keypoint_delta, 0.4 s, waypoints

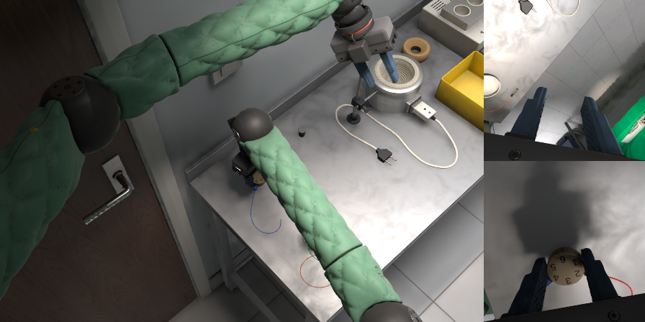R -30 1146 674, 0 100 1, 67 -1 74, 39. L 232 825 703, 46 85 -27, 82 -52 -23, 40. Camera 1190, -5 85 53, 100 6 0

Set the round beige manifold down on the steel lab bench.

R495527505506501507493501493 L499500501501500499501500499
